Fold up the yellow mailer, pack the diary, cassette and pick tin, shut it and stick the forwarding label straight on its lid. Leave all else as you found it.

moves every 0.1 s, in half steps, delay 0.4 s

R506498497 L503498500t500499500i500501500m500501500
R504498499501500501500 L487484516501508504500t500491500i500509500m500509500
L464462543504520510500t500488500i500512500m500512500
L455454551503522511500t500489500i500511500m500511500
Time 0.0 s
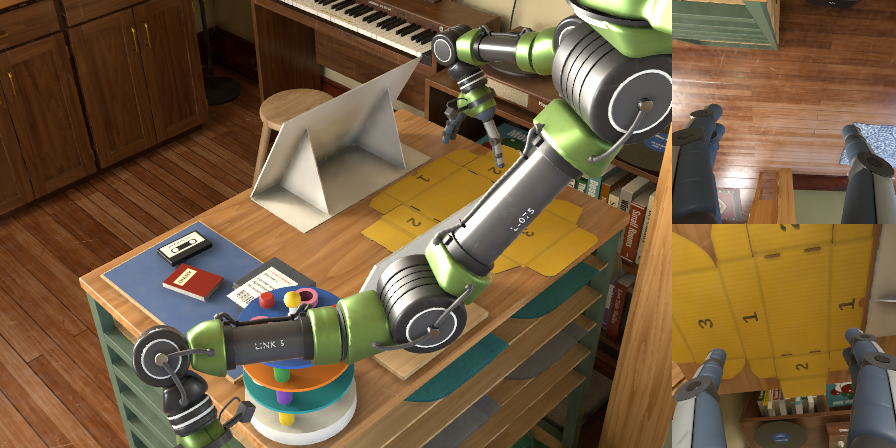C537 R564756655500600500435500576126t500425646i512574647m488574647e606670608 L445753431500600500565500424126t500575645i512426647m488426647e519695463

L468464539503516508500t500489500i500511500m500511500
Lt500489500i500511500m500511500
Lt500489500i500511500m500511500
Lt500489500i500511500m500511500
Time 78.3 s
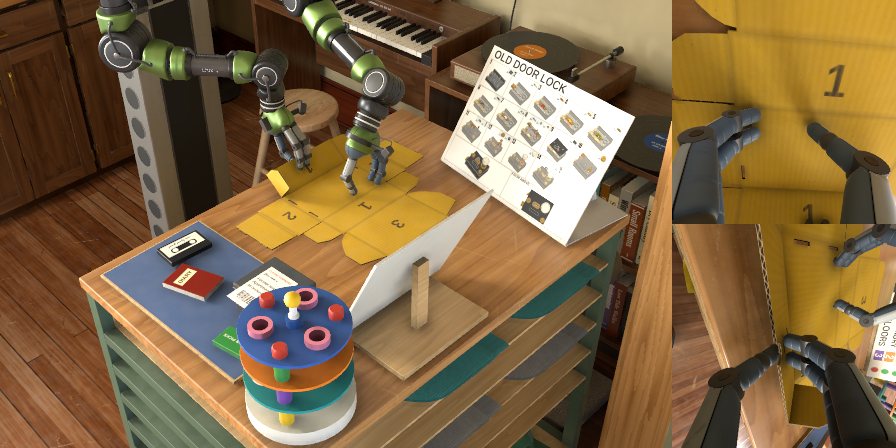C537 R465781686543578455554438443002t500489645i512509647m488509647e367715714 L503786668501600499428500431050t500534644i512467646m488466645e473701749

hold
hold
hold
hold
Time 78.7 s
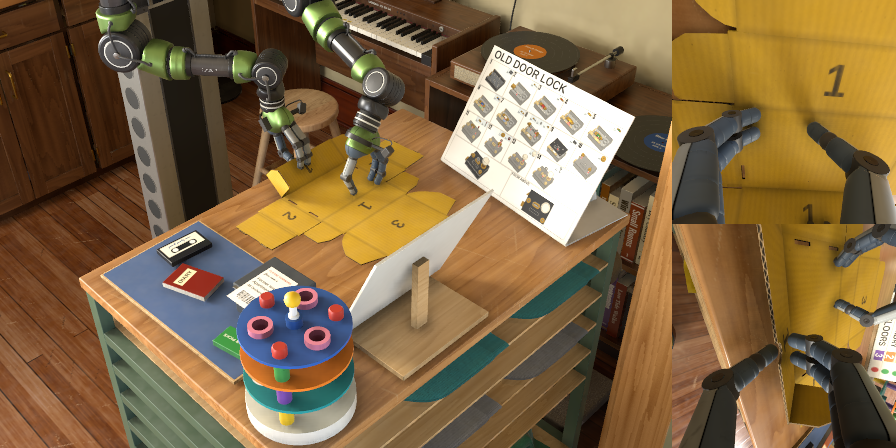C537 R465781686543579455554438443014t500484645i512514647m488515647e367715714 L503786668501600499428500431050t500534645i512467646m488466645e473701749

R496492504
R485474513500498500500
R473452516511502500500
R468432505531516500500
R472424483549532498500
R480430458554548494500
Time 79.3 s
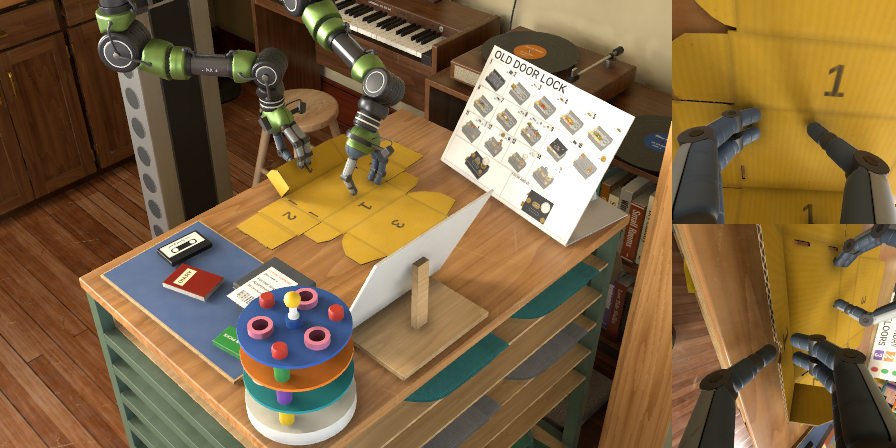C537 R465780687543578455554438443016t500483645i512516647m488516646e366715714 L503786668501600499428500431050t500534645i512467646m488466645e473701749

R489442436552558490500
R493454421547566487500
R498462411542570485500
R499464407538572484500
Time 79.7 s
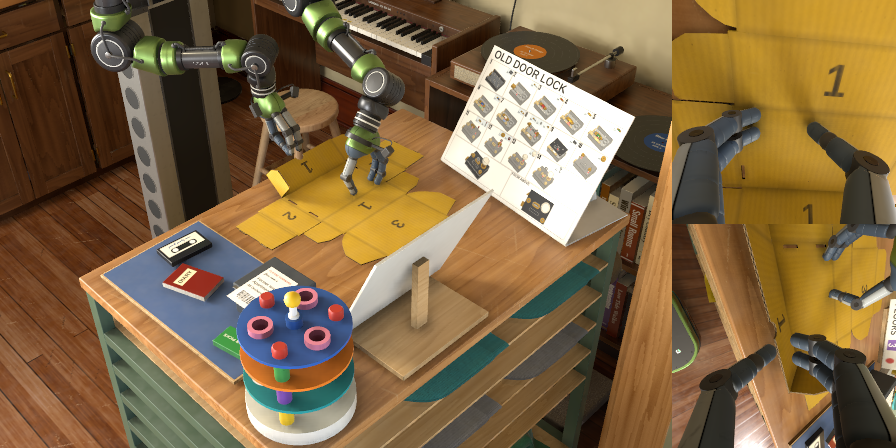C537 R460769686539586467545451425016t500483645i512516647m488516646e364715715 L503786668501600499428500431050t500534645i512467646m488466645e473701749

R507472404538570484500
R522486404539566485500
R536498401541560487500
R546506399544558487500
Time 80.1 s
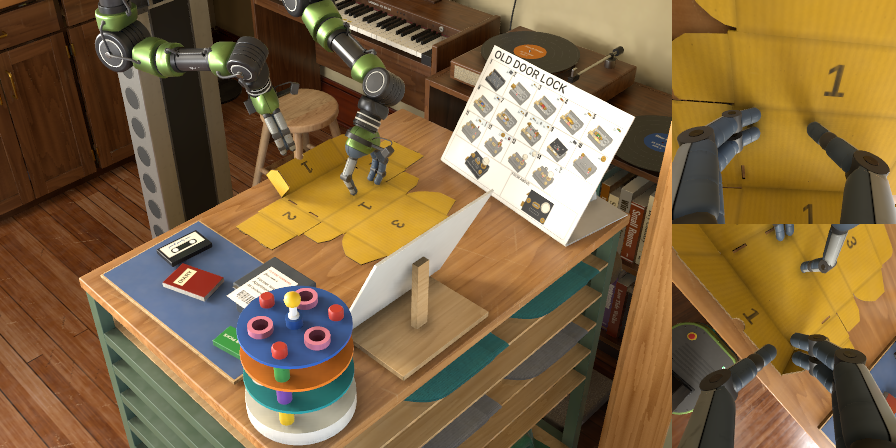C537 R459762673535590475509470405016t500483645i512516647m488516646e367715714 L503786668501600499428500431050t500534645i512467646m488466645e473701749

R548508399544556487500
R550508400544556487500
R550508400544556487500
R550510400544558487500
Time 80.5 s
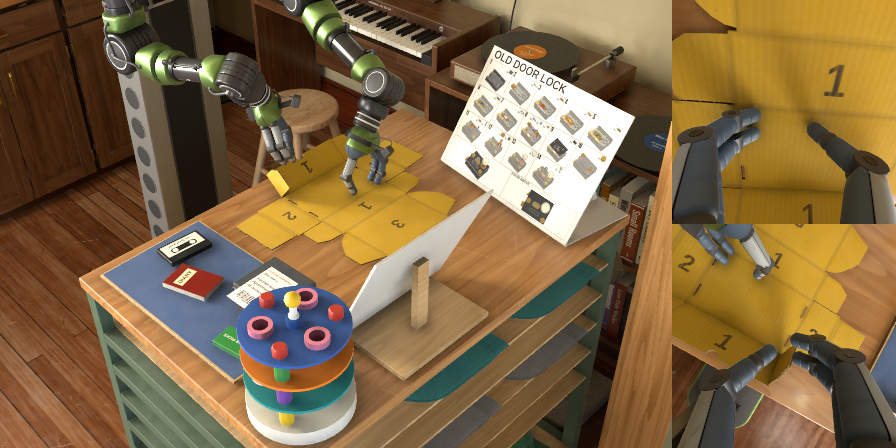C537 R463761658535592484474493404016t500483645i512516647m488516646e375714707 L503786668501600499428500431050t500534645i512467646m488466645e473701749

R548510399542558485500
R546512399542558485500
R536524401539552485500
R513548404532542490500
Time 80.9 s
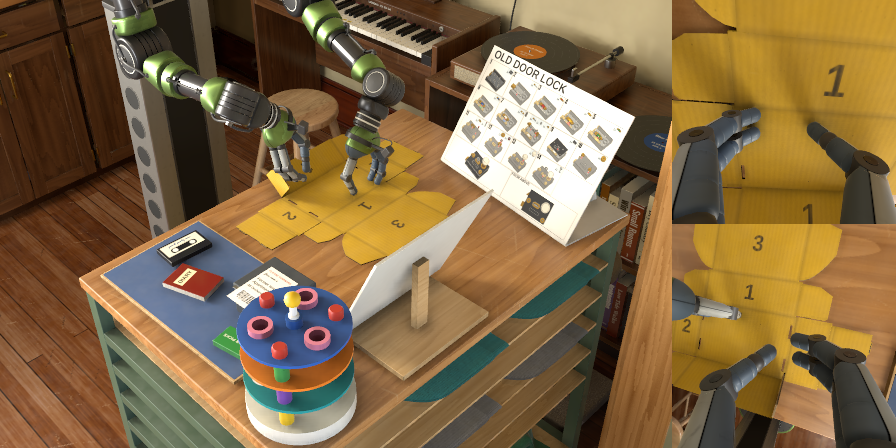C537 R471762643538592496446519418016t500483645i512516647m488516646e384711695 L503786668501600499428500431050t500534645i512467646m488466645e473701749

R495576419523530491500
R484602442
R485606466
R490582485
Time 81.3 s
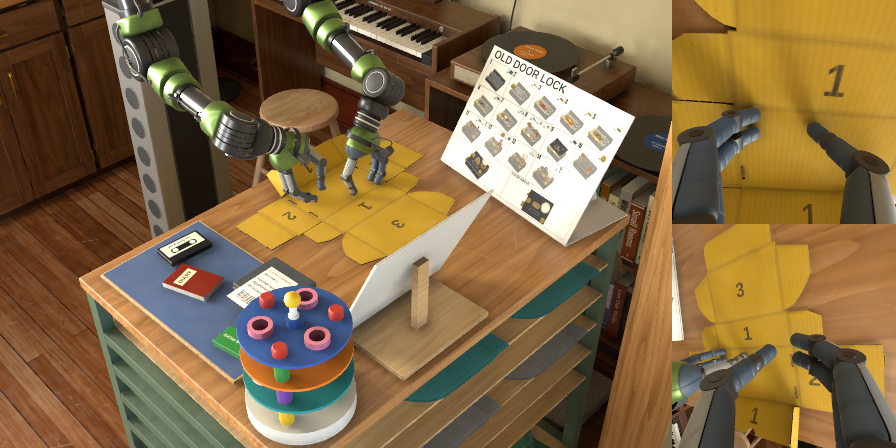C537 R477765627545589505428539443016t500483645i512516647m488516646e390706683 L503786668501600499428500431050t500534645i512467646m488466645e473701749

R496552496
R500528503
R506516506
R513508513
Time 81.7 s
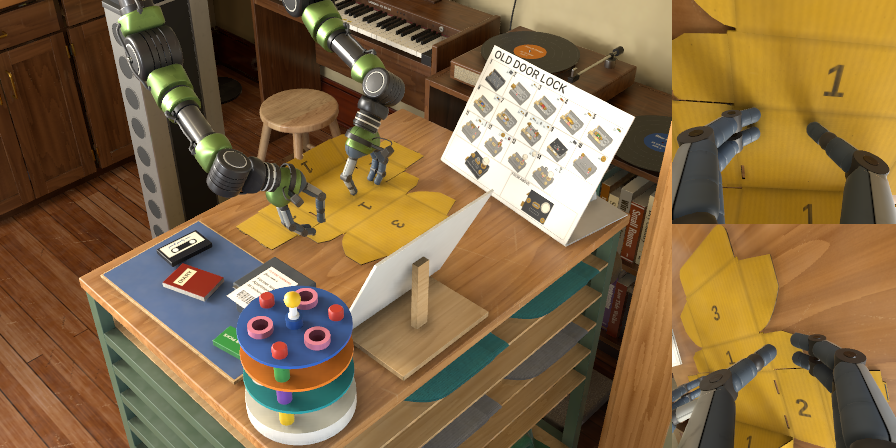C537 R475781619548588506425544451016t500483645i512516647m488516646e394700671 L503786668501600499428500431050t500534644i512467646m488466645e473701749

R517504517
R520502520
R519500518
Rm500496499
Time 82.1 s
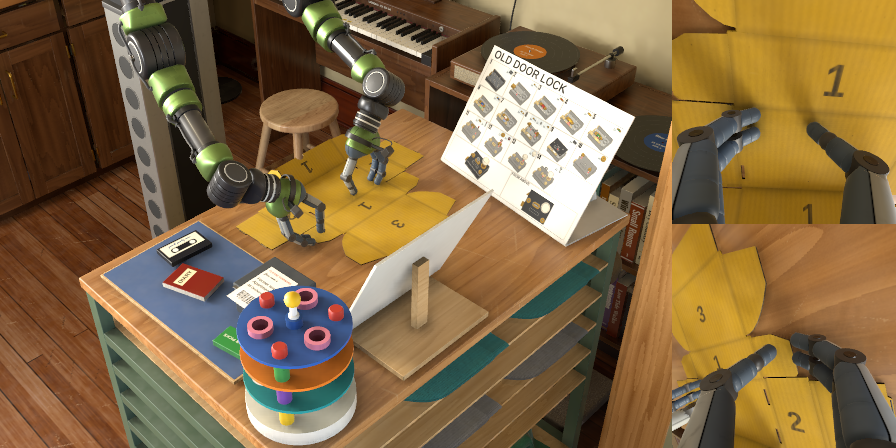C537 R475784620547588506425544451016t500483645i512516647m488516646e395698670 L503786668501600499428500431050t500534645i512467646m488466645e473701749

R510502513m500492499
Rm500490499
Rm500488498 Lt500495500
R506504508503500500500m500486497
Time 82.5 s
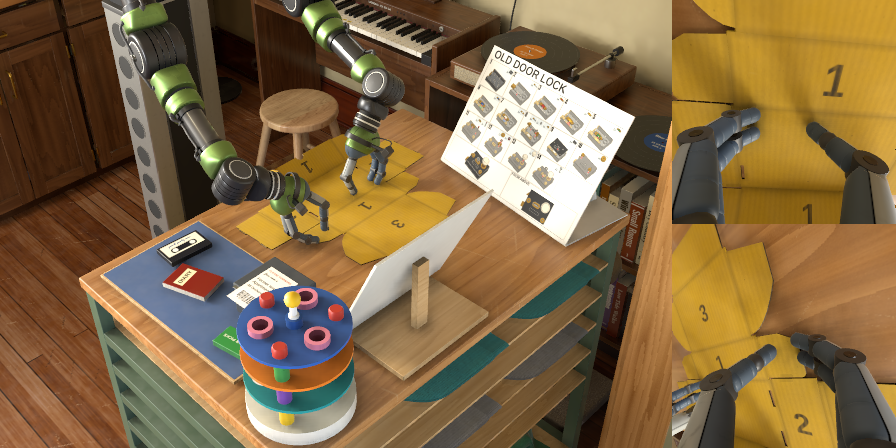C537 R477784621547588505424543451019t500483645i512516647m488523648e396699671 L503786668501600499428500431049t500533644i512466646m488466645e473701749

Rm500484497
Rm500482496 Li500505500
Rm500481495
R507500510m500480494
R509492511m500479494
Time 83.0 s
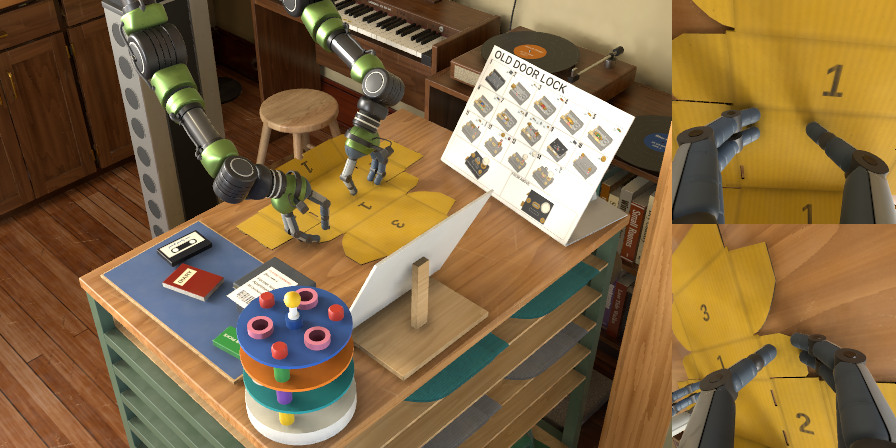C537 R477783621547588505424543451020t500483645i512516647m488524648e396699672 L503786668501600499428500431049t500533644i512466646m488466645e473701749

R510484513499502501500m500478493
R513474515496504504500m500476492
R517470520487506513500m500474491
R523466525482510521500m500473490
R529466531476512527500m500472489 Lt500496500
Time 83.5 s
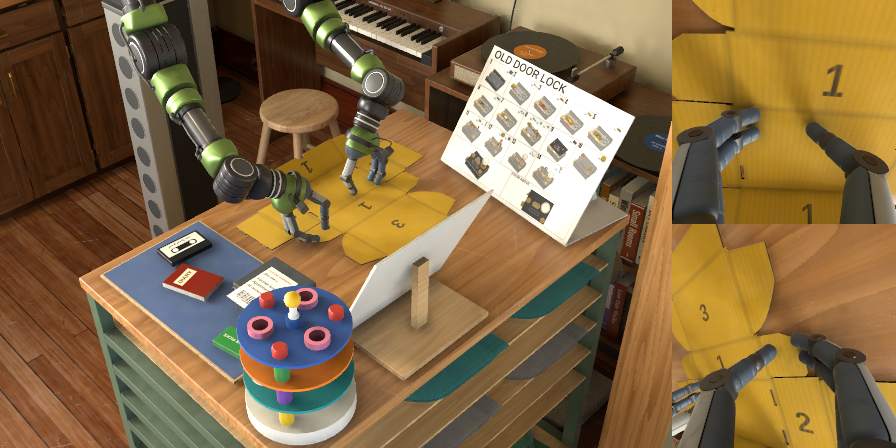C537 R477783621546589505424542451020t500483645i512516647m488524649e395700673 L503786668501600499428500431049t500533644i512466646m488466645e473701749

R534468536473516530500m500472489 Lm500504500
R539474541472516529500m500471489
R539480541475514526500m500473489
R519484521490508510500m500476490
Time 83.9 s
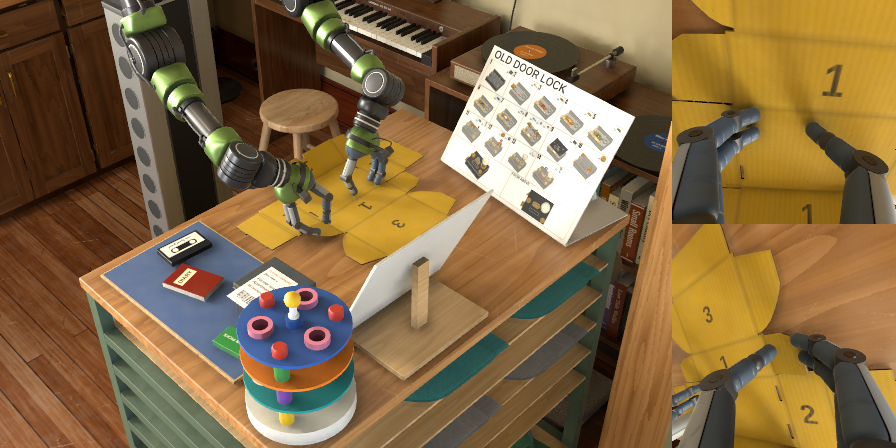C537 R478778622539592496419532450019t500483645i512516647m488522648e393705682 L503786668501600499428500431049t500533644i512466646m488466645e473701749

R494490492508500491500m500487496
R463514461522492477500m500504504
R446546447531486469500m500517509
R451568452532484464500m500520508 L494528509
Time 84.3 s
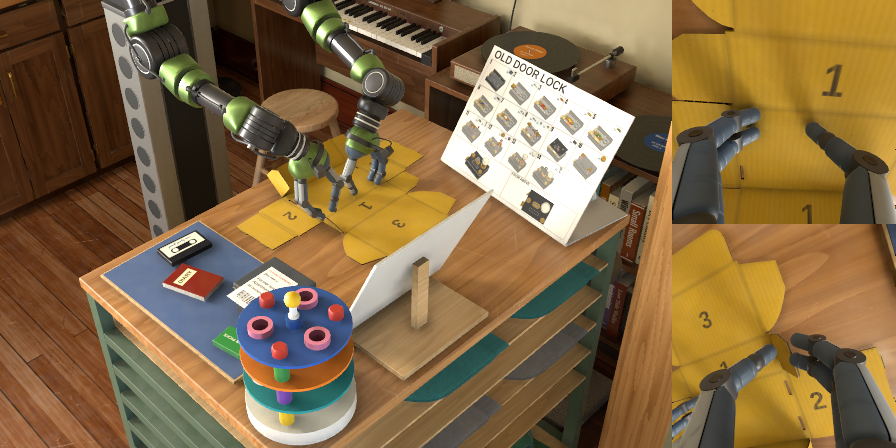C537 R483772628523595479413510453008t500483645i512516647m488500639e394707689 L503786668501600499428500431049t500533644i512467645m488466645e473701749

R469570466532486464500m500515505
R486554483524490473500
R497534497515494484500m500504501
R507518510 Lt500494500m500505501
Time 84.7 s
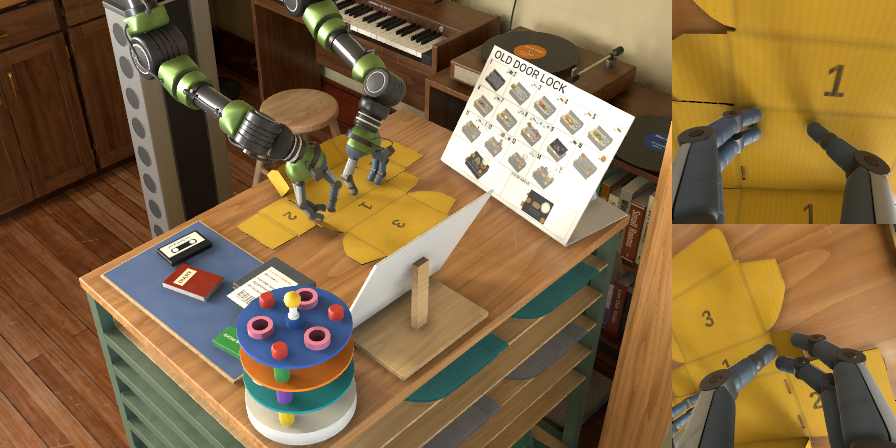C537 R478776623533594491417525451010t500483645i512516647m488504643e392705681 L504786668500600499428500431049t500534644i512468645m488467645e473701749

R514508517 Li500505501
R524492524
R530468529
R537452536
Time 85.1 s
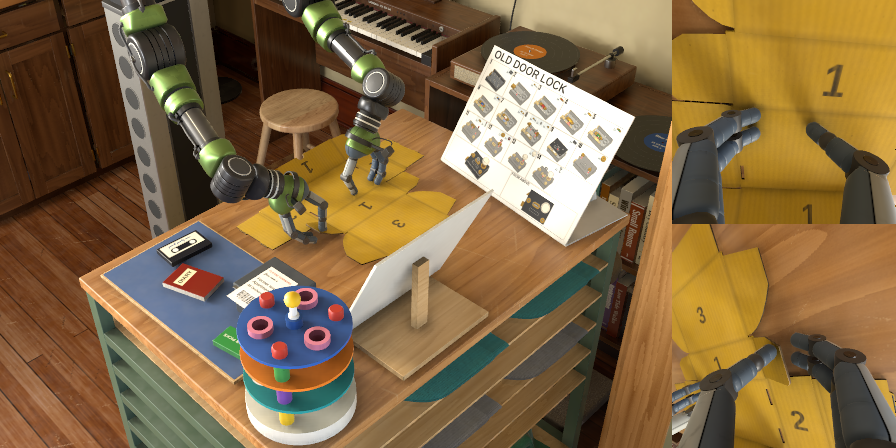C537 R476784620547588505424543451015t500483645i512516647m488515646e396699670 L503786668501600499428500431049t500533644i512467645m488467645e472701749

R543444542
R549454550 Lt500496500i500505500m500504500
R556470555 Li500504500
R559492557
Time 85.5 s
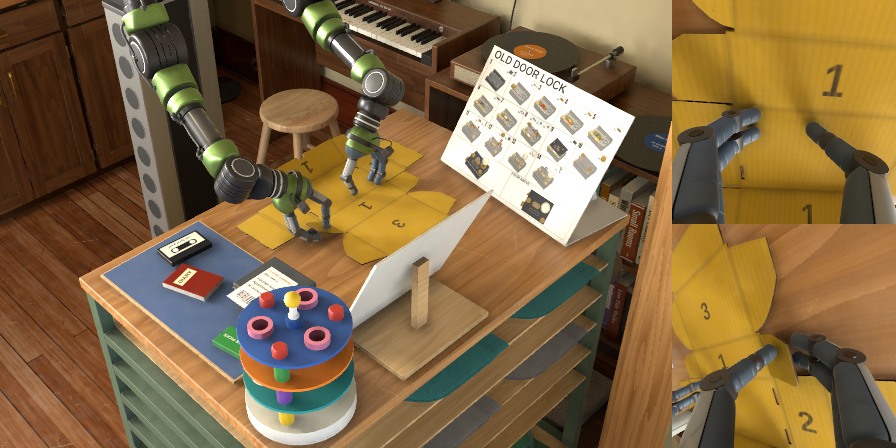C537 R479782624547588506424543451015t500483645i512516647m488515646e395701675 L503786668501600500428500431049t500533644i512467646m488466645e472701749

R559512557 Lm500504501
R553534552
R546552545m500497499
R533550532
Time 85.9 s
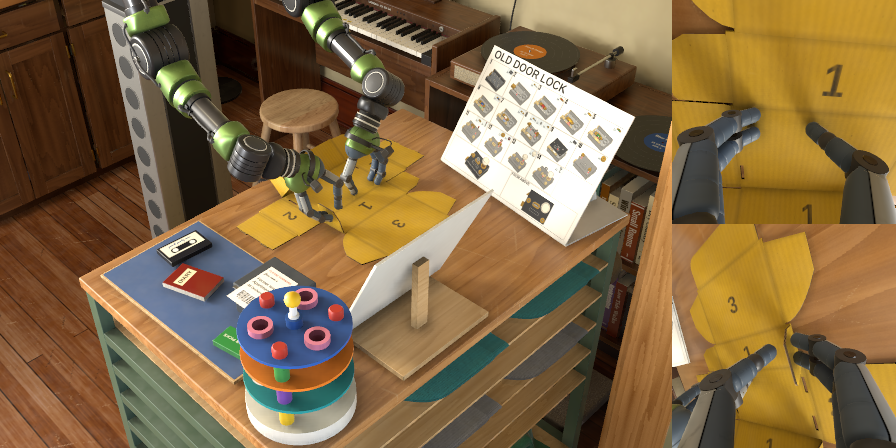C537 R487775631546588506424543451016t500483645i512516647m488517647e395704681 L503786668501600499428500431049t500533644i512466646m488466645e472701749

R520534520
R506496506
R496452493
R486420486
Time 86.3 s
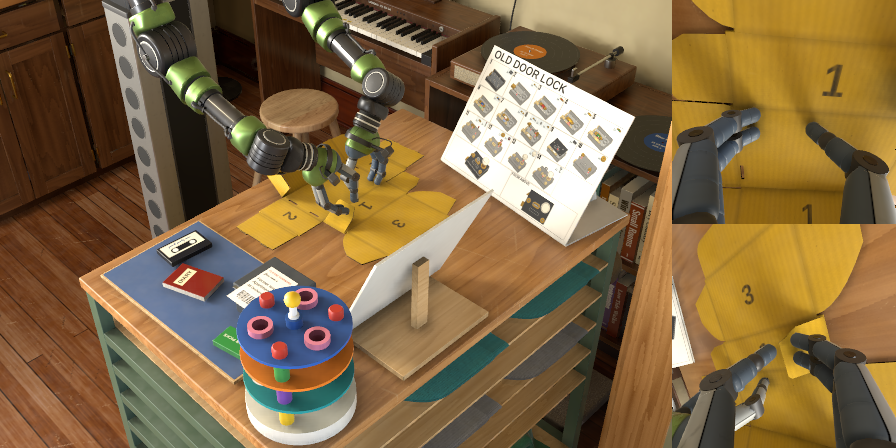C537 R495780639547588506424543451016t500483645i512516647m488516646e400702682 L503786668501600500428500431049t500533644i512467645m488466645e473701749

R480402480m500500501
R481416482m500501501
R487448487
hold
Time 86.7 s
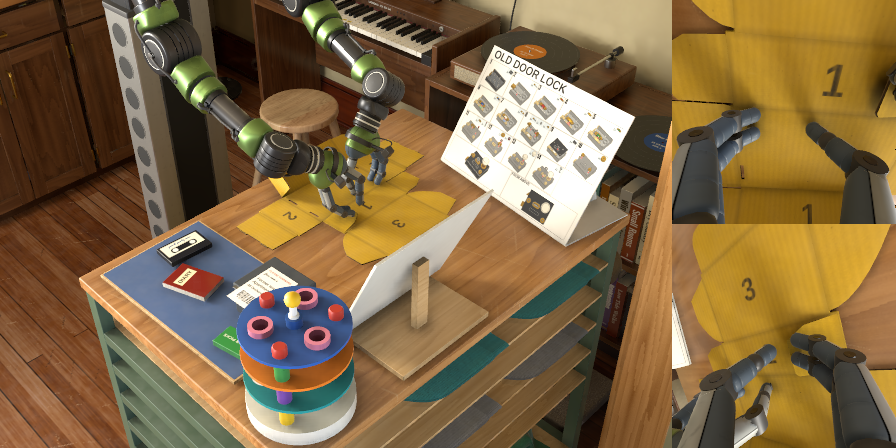C537 R496778640547588506424543451015t500483645i512516647m488515646e398704684 L503786668501600500428500431049t500533644i512467645m488466645e472701749

R499494499
hold
hold
hold
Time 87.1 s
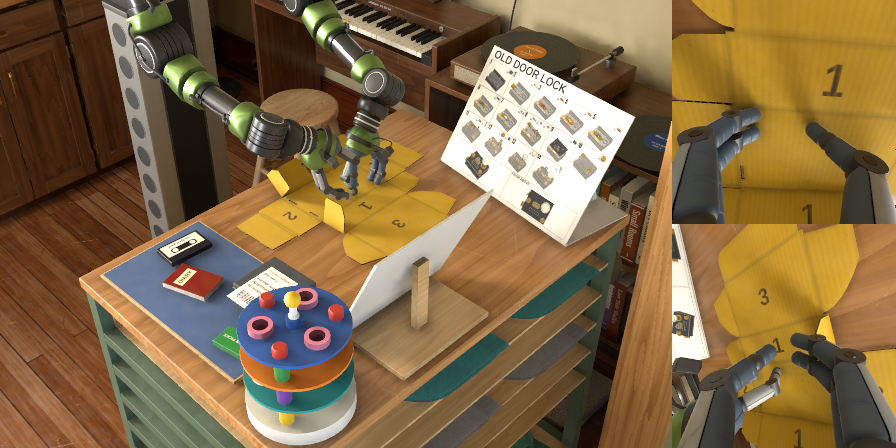C537 R493766638547588506424543451015t500483645i512516647m488515647e395706686 L503786668501600500428500431049t500533644i512467645m488466645e473701749

hold
R493496513501514504500 L500512508501498501500
R485490527502528510500 L503490508501496501500
R478486540502540513500 L504454513500494500500
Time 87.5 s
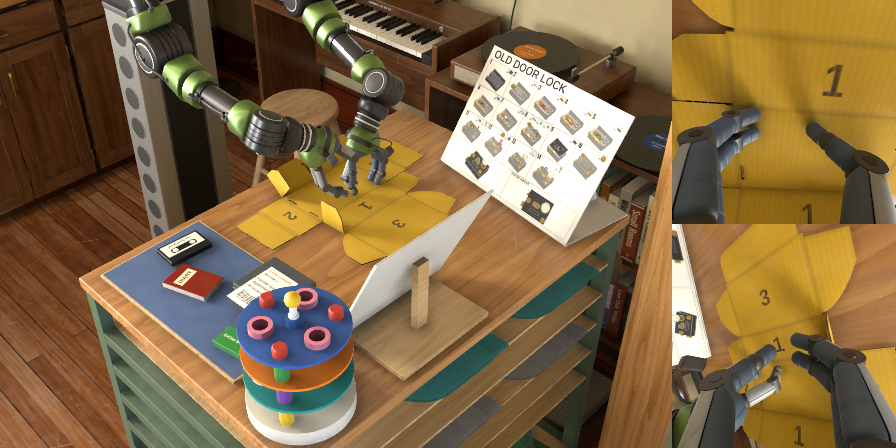C537 R493766638547588506424543451015t500483645i512516647m488515647e395706686 L503786668501600500428500431049t500533644i512467645m488466645e473701749

R475480546500544514500 L504418518497490500500m500503500
R472478548502546513500 L506394542493476496500t500505501i500497501m500498500
R471476550502548513500 L504398574491460494500t500505501
R476482541502540510500 L497424583491456494500
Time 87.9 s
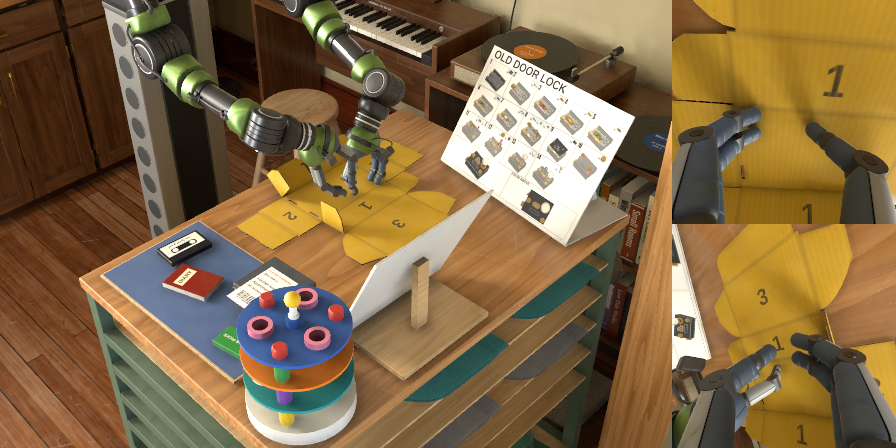C537 R492765639544590503419541458015t500483645i512516647m488515647e390709692 L504786669500600501429501430044t500530644i512469646m488469646e472702751

R485488527501526507500 L495454562
hold
R499500501
L499500501500498500500
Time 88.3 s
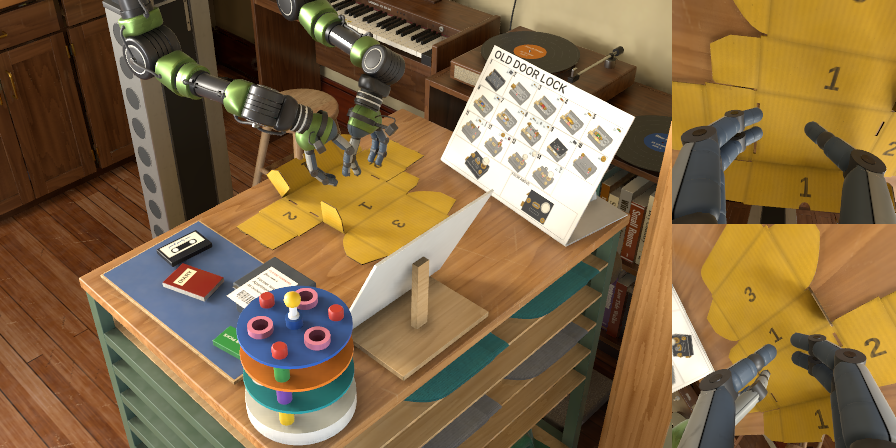C537 R487762647536593493408535480015t500483645i512516647m488515647e383713702 L505771675503600497439499421048t500533645i512468646m488468646e464709765

hold
hold
hold
R492492514500510503500 L489490531497486497500
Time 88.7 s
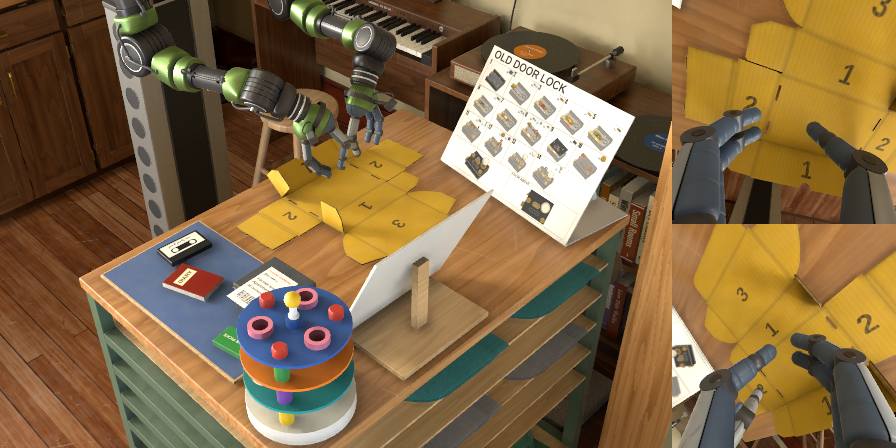C537 R486761649534594491406533488015t500483645i512516647m488515647e381713703 L505767681504600496447498415049t500534645i512467647m488468646e462711769

R485490524500522508500 L477484558494470497500
R478486534500534511500 L456484588493454499500
R475486543502540513500 L435488604492446500500
R474496544502544513500 L421492613492442500500
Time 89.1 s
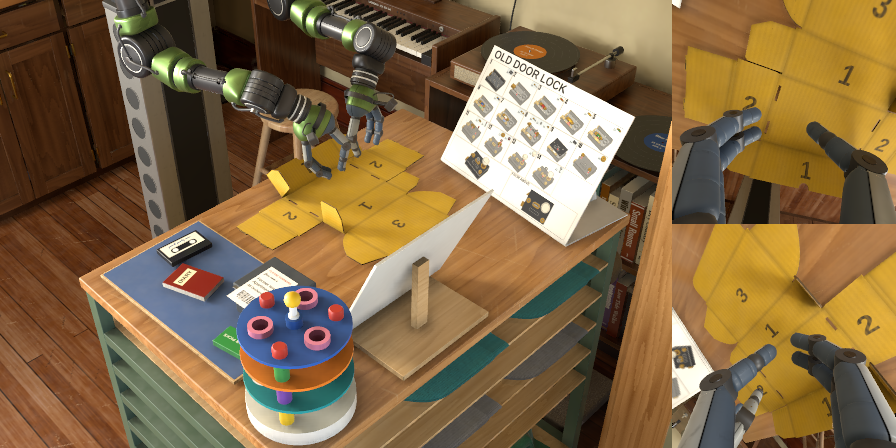C537 R486761649534594491406533488015t500483645i512516647m488515647e381713704 L504767681504600495447498415049t500534645i512467647m488468646e461711770

R475512543502544513500 L416494614490440499500
R481546531502536510500 L416496614490440499500
R489576520500524506500 L423506604492442500500
R494600509 L455538566494456500500
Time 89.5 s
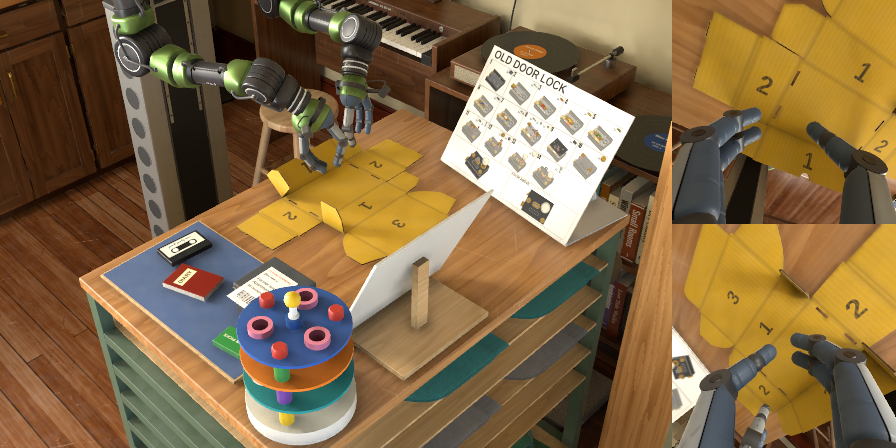C537 R483760654526596486404527505015t500483645i512516647m488515647e377714708 L498765694506600493469495405049t500534645i512467647m488468646e448715789

R496608504 L493572518494470500500
R497596500 L528598477497484500500
R497578500 L543604458
R497556500 L536578466
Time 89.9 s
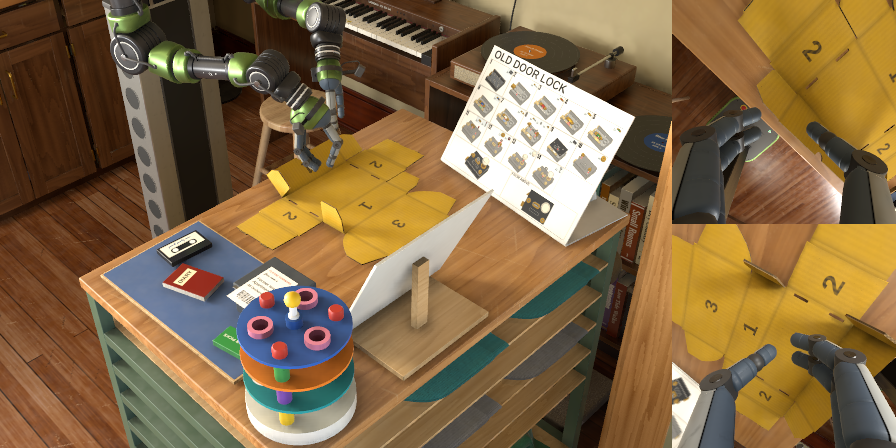C537 R480767658518597483405521523015t500483645i512516647m488515647e376714710 L485765712509599491502490400049t500534645i512467647m488468646e435712810

R494542503
R493532504 L506516494
R492526506
R492526506m500503501
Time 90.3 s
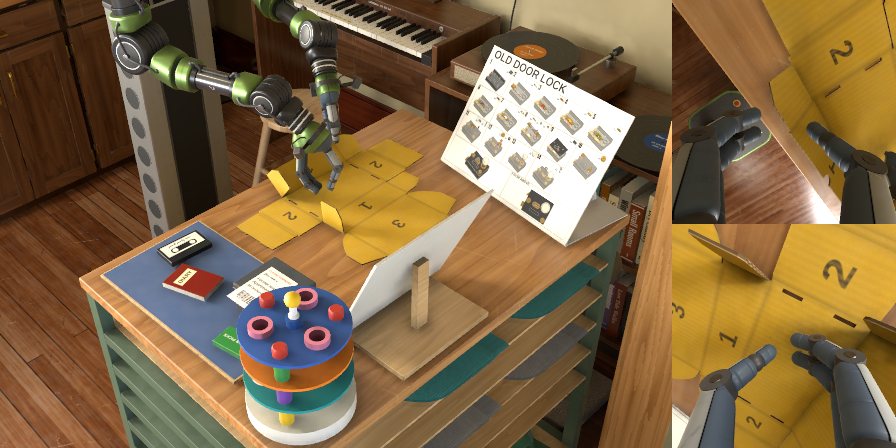C537 R480782658517597483405521524015t500483645i512516647m488515647e377714709 L488780709510599490511489401049t500534645i512467647m488468646e438713805

Rm500506503 L500500500
Ri500503501m500508504
Ri500504502m500510505
Ri500505503m500511506
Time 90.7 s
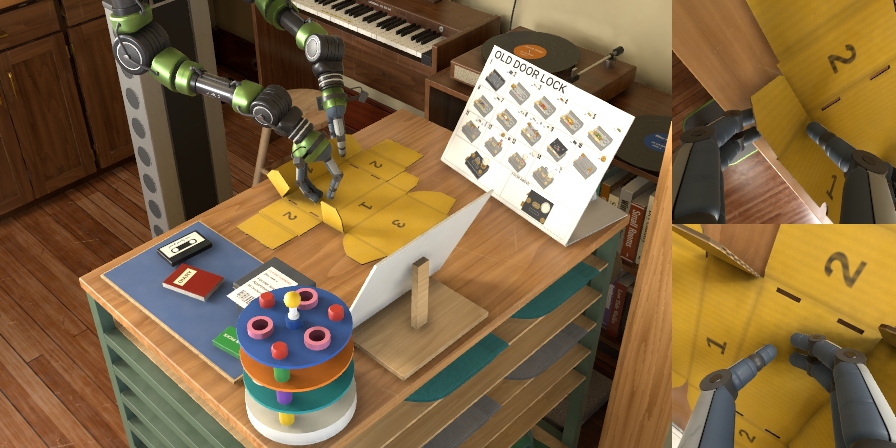C537 R479786658518597482405522524012t500483645i512514646m488511644e378714709 L490783708510599490511489401049t500534645i512467647m488468646e439713803

Ri500506503m500513506
Rm500514507
R499520504i500506503m500515507
Ri500507503m500516507 L504502499
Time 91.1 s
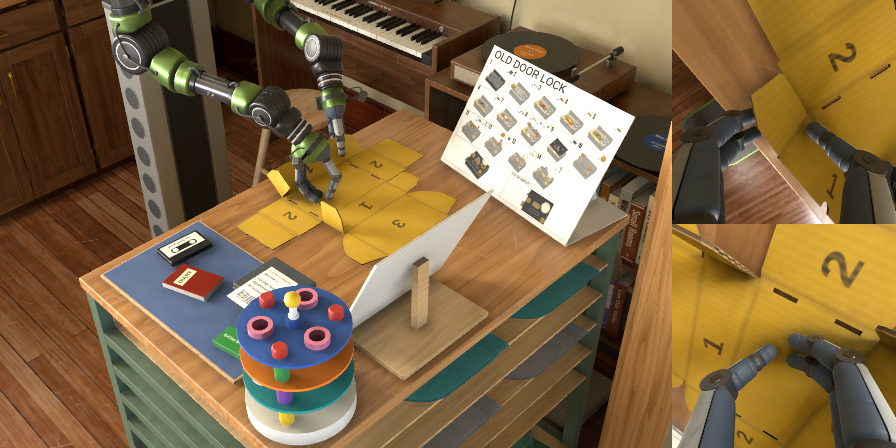C537 R479786658518597482405522524011t500483645i512513645m488510643e377714709 L490783708510599490511489401049t500534645i512467647m488468646e439713803

Ri500507503m500517507
Rm500518507
Ri500507503m500519507
Rm500519507
Rm500520507
Rm500521507
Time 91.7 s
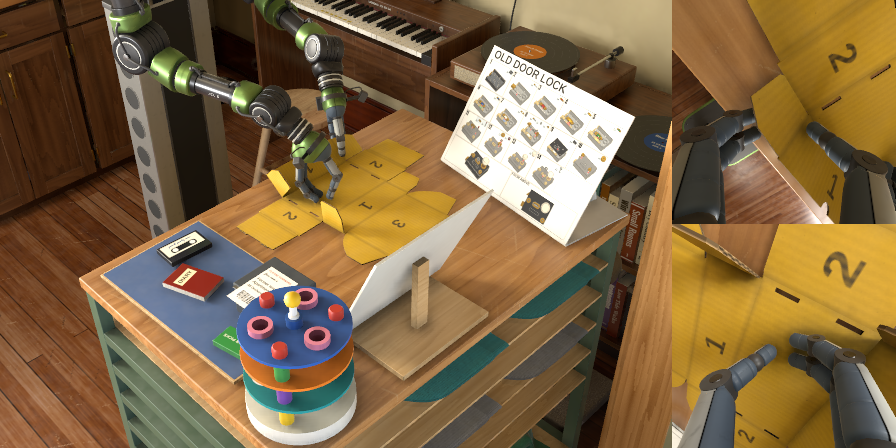C537 R479786658518597482405522524013t500483645i512515646m488511644e378714709 L490783708510599490511489401049t500534645i512467647m488468646e439714803

Ri500507502m500522507 L514500491500504500500
Rm500522507 L537500480501508499500
Rm500523507 L553498463501520499500
L555494450501534499500
Rm500524507 L542486443497546500500
Rm500525507 L523476442493552504500i500501500
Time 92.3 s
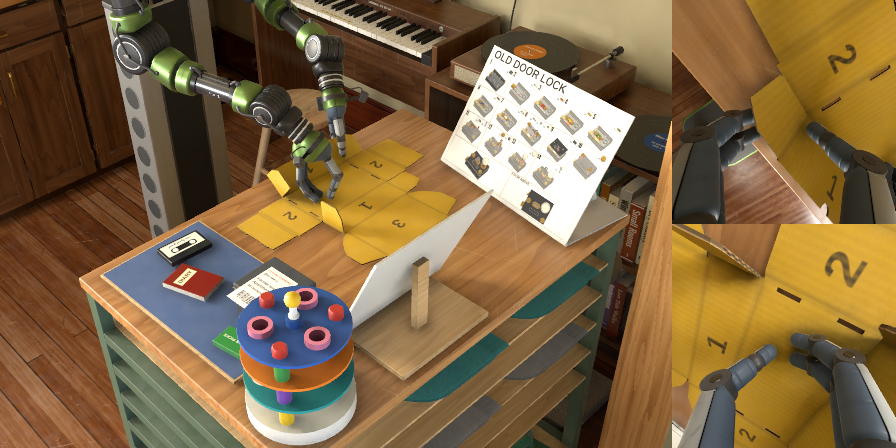C537 R479785658518597482405522524014t500483645i512516647m488513645e378714709 L491783707510599490511489401049t500534645i512467647m488468646e440714801

L504472445487556507500
Ri500505501m500526506 L490470451486556509500i500502500
Ri500504501 L478474456483556509500
Rm500526507 L468478458479554510500m500501500
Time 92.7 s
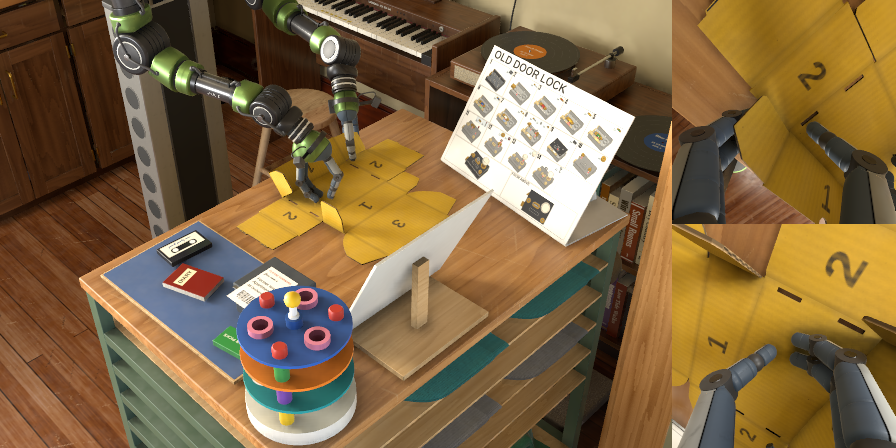C537 R480785658518597483406522524015t500483645i512517647m488513646e378714709 L498782700509599488492489401050t500534645i512466647m488468646e446715791

Ri500503501m500527507 L457486461476554510500m500502500
L446494467475552509500m500504500
Ri500502501 L437504475477548506500
Rm500528507 L428516485482544502500m500505500
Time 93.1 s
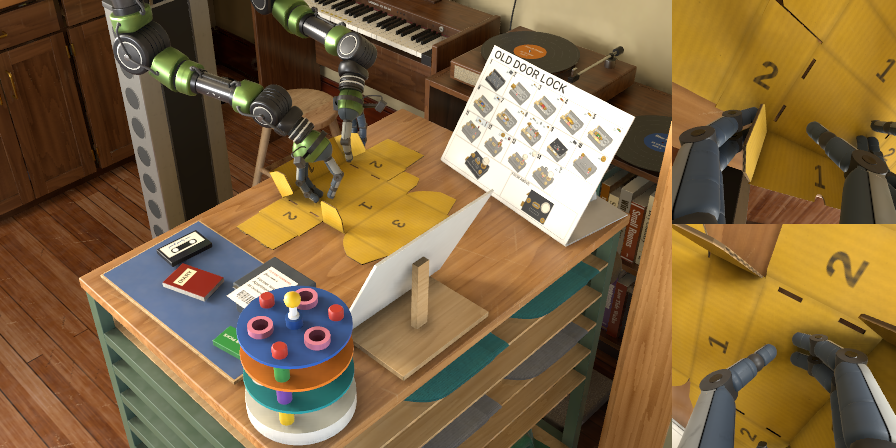C537 R480785658518597483406522524016t500483645i512518647m488514646e378714709 L496778692499598479464481409051t500534645i512467647m488464647e451714785

L435520495487534499500m500505500
Ri500501500 L455518501
Rm500528506 L492504500500502500500
Rm500529506 L531490500504486504500
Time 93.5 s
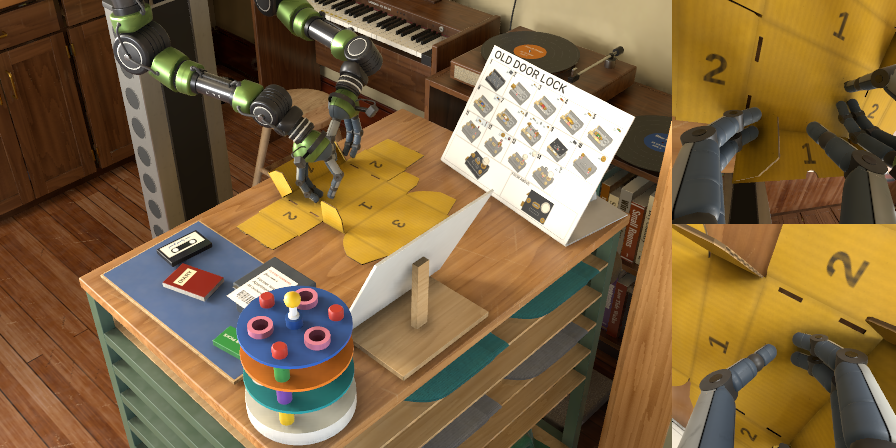C537 R480785658518597483406522524016t500483645i512518647m488514646e378714709 L488777686488594469441468426051t500534645i512467647m488465647e452714783

Ri500499500 L554480502510474504500
L561480509513466501500
Rm500530506 L548474519514466500500m500499500
L527464529514470497500
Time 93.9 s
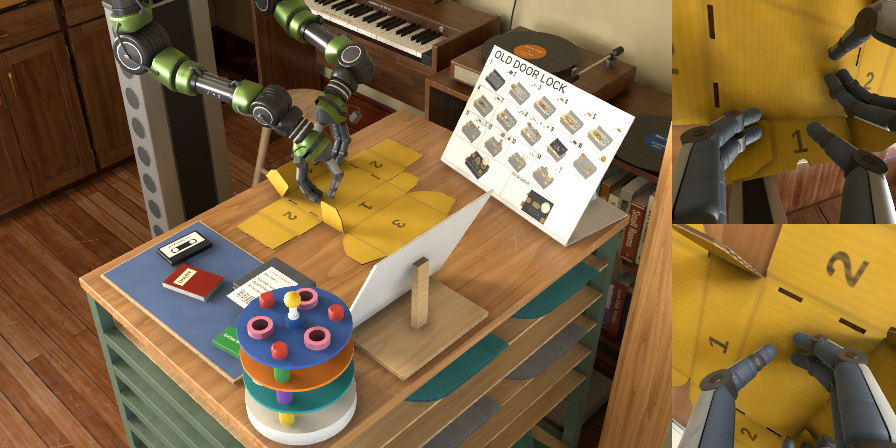C537 R480785658519597483406522524016t500483645i512518647m488514646e378714709 L482779686486593467434466433048t500534645i512467647m488469647e452714784

Ri500499499 L506446537511476497500m500498500
Rm500530506 L486430543508482497500
L479436538506488497500
Rm500531506 L483456526m500499500
